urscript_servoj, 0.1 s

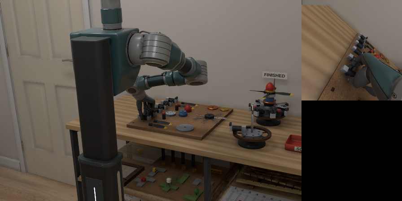R joints 64 10 -102 95 25 -83 102, 483 116 35, 0 1 -100, 100 -8 0, 20, tips 15 29 124, 24 64 125, 6 64 125, -10 40 60, -21 40 55. Torso joints 778. Base. Camera -1135 -737 695, 85 43 -30, 43 -90 -5
servoj([1.1207, 0.1688, -1.7749, 1.6620, 0.4378, -1.4497, 1.7854])
rq_move(202)
set_thumb([0.015, 0.029, 0.124])
set_index([0.024, 0.064, 0.125])
set_middle([0.006, 0.064, 0.125])
set_ring([-0.010, 0.040, 0.060])
set_little([-0.021, 0.040, 0.055])
set_torso([0.778])
set_base([0.000, 0.000, 0.0000])

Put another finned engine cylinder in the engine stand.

servoj([1.1205, 0.1692, -1.7751, 1.6608, 0.4375, -1.4492, 1.7851])
rq_move(241)
set_thumb([0.017, 0.050, 0.117])
set_index([0.022, 0.054, 0.122])
set_middle([0.005, 0.054, 0.121])
set_ring([-0.010, 0.041, 0.057])
set_little([-0.021, 0.041, 0.052])
set_base([0.000, 0.000, -0.0001])
